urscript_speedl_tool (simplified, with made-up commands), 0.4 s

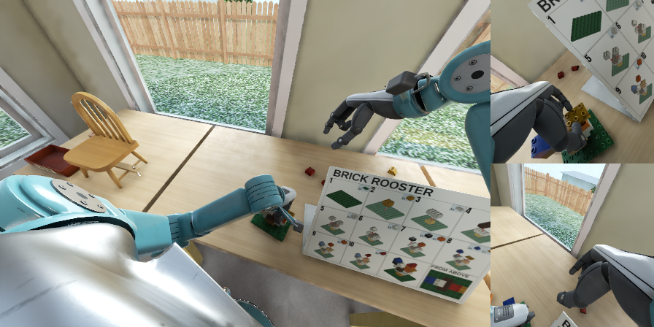R 210 239 322, -37 93 1, 2 0 100, 27, tips 15 18 125, 16 75 126, 6 43 74. L 127 494 250, 9 99 -12, -57 -5 -82, 16, tips 17 -24 107, 17 -66 109, 6 -45 62. Base. Head 36 46. Camera 585, 0 72 69, 100 0 0

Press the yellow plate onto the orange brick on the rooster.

right: speedl(in_tool([0.000, 0.000, 0.000, 0.00, 0.00, 0.00]), a=5)
right: rq_move(185)
right: set_thumb([0.000, 0.000, 0.000])
right: set_index([0.000, 0.000, 0.000])
right: set_middle([0.000, 0.000, 0.000])
left: speedl(in_tool([-0.001, -0.001, 0.003, 0.02, 0.02, -0.04]), a=5)
left: rq_move(252)
left: set_thumb([0.000, 0.000, 0.000])
left: set_index([0.000, 0.000, 0.000])
left: set_middle([0.000, 0.000, 0.000])
set_base([0.000, 0.000, 0.000])
set_head([0.00, 0.00])
